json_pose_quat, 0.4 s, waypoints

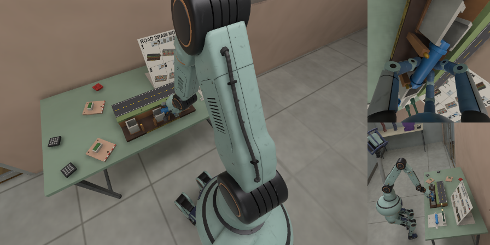R 458 -144 65, 57 -12 -81, 79 -19 59, 23, tips 0 -26 147, 12 12 143, -12 12 143. Base. Camera 27 162 704, 40 -37 -84, -68 -73 0
{"arm": {"position": [0.458, -0.144, 0.065], "rotation": [0.237, 0.746, 0.591, 0.198], "gripper": 0.023, "thumb": [0.000, -0.026, 0.147], "index": [0.012, 0.012, 0.143], "middle": [-0.012, 0.012, 0.143]}, "base": [0.000, 0.000, 0.000]}

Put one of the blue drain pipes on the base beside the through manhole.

{"arm": {"position": [0.458, -0.144, 0.055], "gripper": 0.009, "thumb": [0.000, -0.013, 0.142], "index": [0.007, 0.004, 0.139], "middle": [-0.006, 0.004, 0.139]}}
